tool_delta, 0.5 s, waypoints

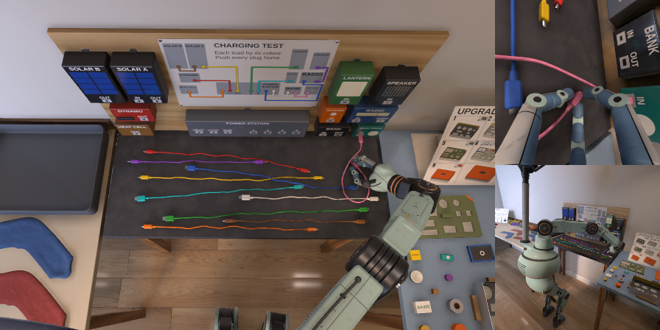R 377 1099 417, -53 59 62, 48 -39 78, 17, tips 0 -15 146, 15 9 147, -14 9 147. Base. Camera 1877, 1 94 35, 100 -1 0

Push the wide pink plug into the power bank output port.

R498499502500500500483t500511496i485492494m514491494 B500500500
